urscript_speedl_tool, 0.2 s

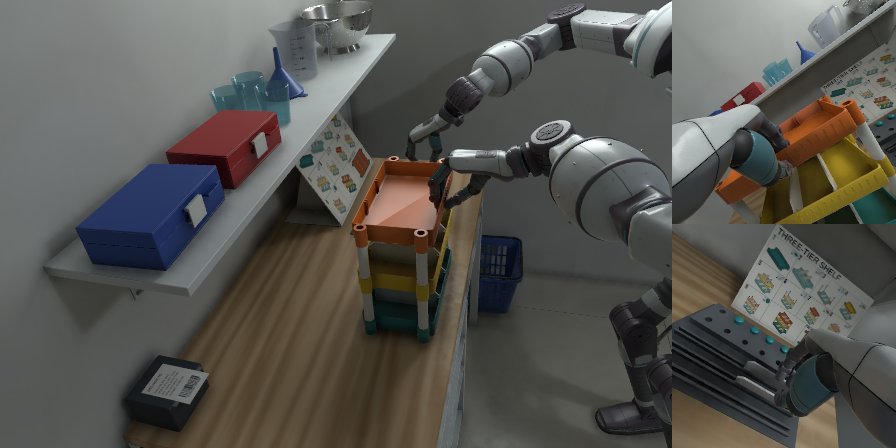R 194 782 1459, 0 100 1, -95 0 31, 13, tips 21 41 153, 33 75 154, 9 75 154. L 170 603 954, -46 88 13, 83 48 -28, 0, tips 22 -49 153, 34 -68 154, 9 -68 155. Base. Camera 883, -6 55 83, 99 12 0

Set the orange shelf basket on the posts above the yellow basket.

speedl(in_tool([0.000, 0.000, 0.000, 0.00, 0.00, 0.00]), a=5) # right
rq_move(226) # right
set_thumb([0.000, 0.000, 0.000]) # right
set_index([0.000, 0.000, 0.000]) # right
set_middle([0.000, 0.000, 0.000]) # right
speedl(in_tool([0.000, -0.001, 0.002, 0.00, 0.00, 0.00]), a=5) # left
rq_move(255) # left
set_thumb([-0.009, 0.060, 0.024]) # left
set_index([0.005, -0.035, 0.018]) # left
set_middle([0.007, -0.039, 0.024]) # left
set_base([0.000, 0.000, 0.00])
